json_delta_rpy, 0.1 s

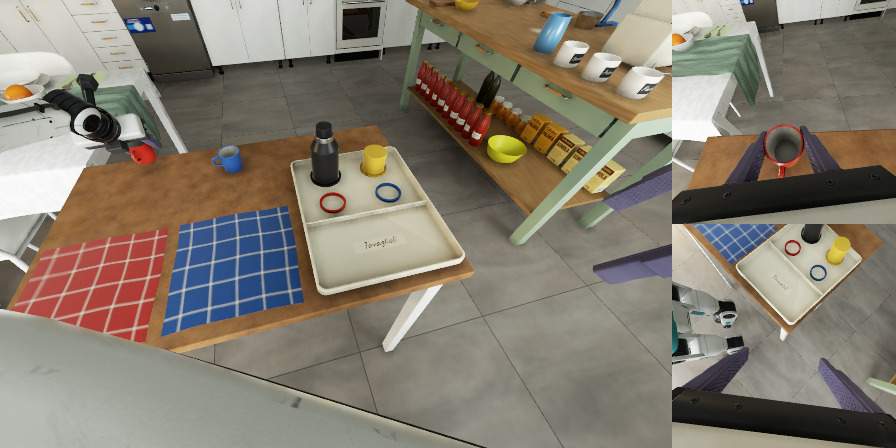R 413 -276 226, 12 28 -95, 92 -39 0, 128. L 602 698 59, 57 40 -72, 57 -82 0, 59. Base. Head 14 52. Camera 143 19 482, 60 15 -78, 25 -97 0

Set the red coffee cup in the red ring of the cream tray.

{"left": {"position": {"x": -0.1, "y": -0.2, "z": 6.1}, "grip": 0.31}}
